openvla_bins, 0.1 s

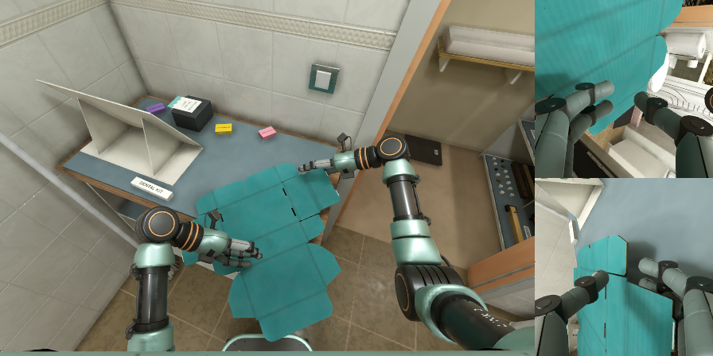R 121 -26 723, -83 16 54, 55 6 83, 30, tips 0 -24 145, 12 23 147, -12 23 147. L -40 193 585, 76 43 49, 65 -44 -62, 21, tips 0 19 146, 12 -18 147, -12 -19 147. Base. Head 0 52. Camera 657, 0 -61 -79

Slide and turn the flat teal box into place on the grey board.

122 124 129 132 128 114 62 128 128 128 128 128 128 128 128 128 128 131 126 128 128 128 42 128 128 128 128 128 128 128 128 128 128 128 128 128 128
